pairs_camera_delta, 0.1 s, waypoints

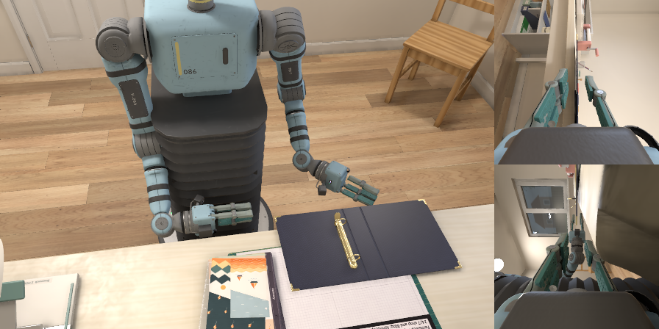R -5 142 1111, 99 -11 12, -1 67 74, 28. L 369 90 1169, 82 44 -37, 2 -67 -75, 30. Camera 928, 2 -67 -75

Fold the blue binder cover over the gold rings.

R: rotation rx=+0.4 ry=-0.5 rz=+0.3 grip=+1 | L: position x=+2 y=+5 z=-4 rotation rx=+0.2 ry=+0.5 rz=+0.1
